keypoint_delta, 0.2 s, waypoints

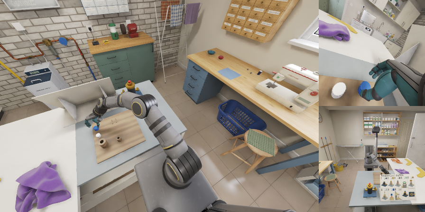R -438 641 364, -9 96 -25, -100 -8 5, 42, tips 12 12 105, 18 67 105, 3 67 106. Base. Head -26 50. Camera 695, 0 77 64, 100 0 0

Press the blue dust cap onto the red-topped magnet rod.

R502520501493499500504500500t501503500i500498500m500497500 B500500500 E500500
